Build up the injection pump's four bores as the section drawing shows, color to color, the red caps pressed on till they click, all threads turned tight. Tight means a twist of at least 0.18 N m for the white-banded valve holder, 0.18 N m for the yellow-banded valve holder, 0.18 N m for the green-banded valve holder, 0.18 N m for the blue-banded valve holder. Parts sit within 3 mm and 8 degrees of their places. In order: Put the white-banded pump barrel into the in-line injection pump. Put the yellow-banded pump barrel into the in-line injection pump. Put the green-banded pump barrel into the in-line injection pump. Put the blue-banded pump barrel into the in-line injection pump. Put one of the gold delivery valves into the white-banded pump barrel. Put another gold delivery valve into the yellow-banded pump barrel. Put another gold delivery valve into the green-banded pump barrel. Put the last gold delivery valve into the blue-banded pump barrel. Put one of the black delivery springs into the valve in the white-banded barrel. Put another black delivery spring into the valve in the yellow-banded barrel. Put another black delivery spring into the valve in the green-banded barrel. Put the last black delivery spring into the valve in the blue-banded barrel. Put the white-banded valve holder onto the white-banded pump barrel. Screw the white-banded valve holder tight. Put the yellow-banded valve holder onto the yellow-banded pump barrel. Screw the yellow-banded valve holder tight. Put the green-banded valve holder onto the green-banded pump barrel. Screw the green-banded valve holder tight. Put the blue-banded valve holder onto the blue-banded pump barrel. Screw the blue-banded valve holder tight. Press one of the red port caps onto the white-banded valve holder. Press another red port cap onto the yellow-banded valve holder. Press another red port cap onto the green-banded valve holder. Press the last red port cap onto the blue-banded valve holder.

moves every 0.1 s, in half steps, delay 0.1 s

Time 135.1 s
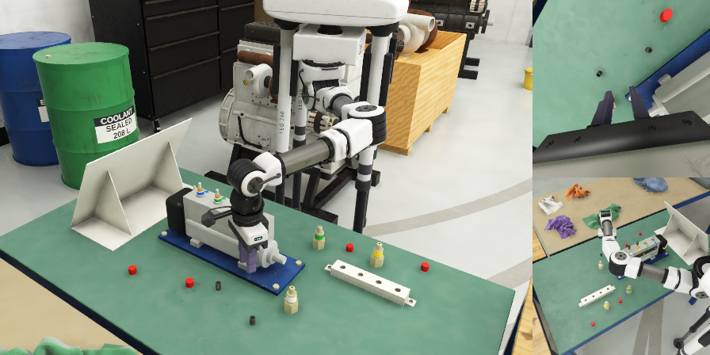C529 R493673446500600501456499590029e560608505

R512568435498500499500
R507566457
R503558479
R501544494
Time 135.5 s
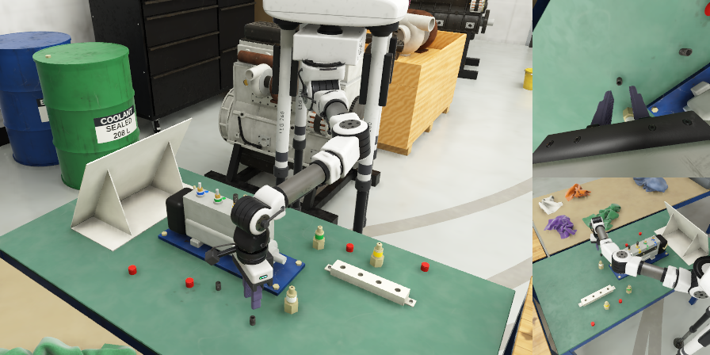C529 R495687436500600501456499590029e552617504

R499528497
R498514499
R500506500
hold
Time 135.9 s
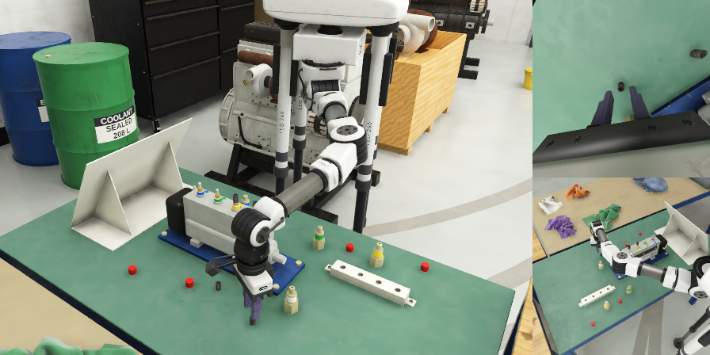C529 R495691436500600500456500590029e552619504

hold
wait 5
R500516500
R500530500
R500534500
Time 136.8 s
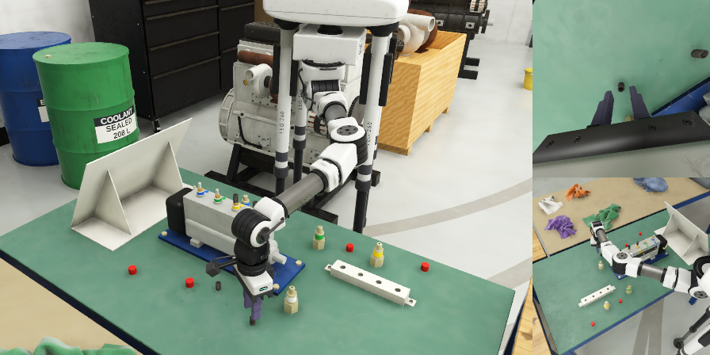C529 R495693436500600500456500590029e551620504

R500526500
R500516500
R498508499
hold
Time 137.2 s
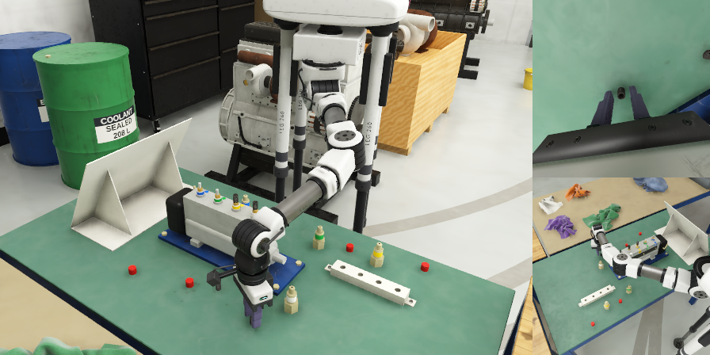C529 R495698436500600500456500590029e551622504

hold
R502500501500500500471
hold
R500500500
